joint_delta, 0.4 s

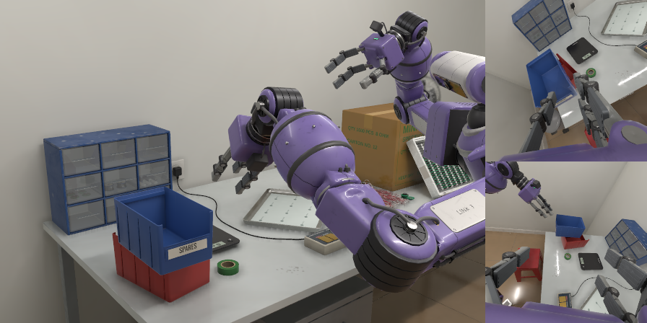R joints 36 93 66 131 -67 90 29, 407 -237 526, 71 42 -57, 53 -85 4, 128. L joints 92 68 -28 107 85 -75 171, 672 81 359, 47 -53 -70, -85 -47 -22, 42. Torso joints 356. Camera 508 1139 687, 12 -96 -27, -99 -12 0

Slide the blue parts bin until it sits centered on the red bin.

R500497500500500500498501 L452329628467354359516500 T501
